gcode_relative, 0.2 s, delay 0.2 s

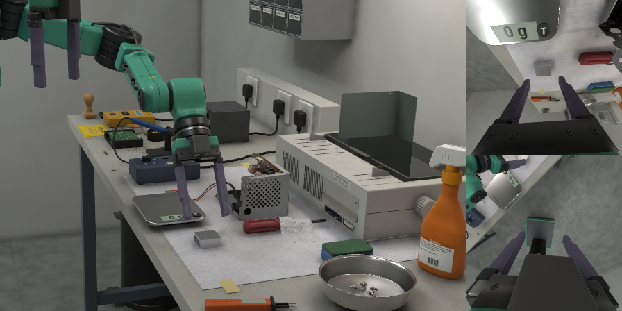R 390 -31 1105, 0 0 -100, 0 -100 0, 80. L 613 96 860, 41 -40 -82, 71 71 0, 60. Camera 1148 -1000 1327, -39 88 -28, 91 41 3

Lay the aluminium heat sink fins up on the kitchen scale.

T2 G91 G1 X3.5 Y-3.1 Z-16.4
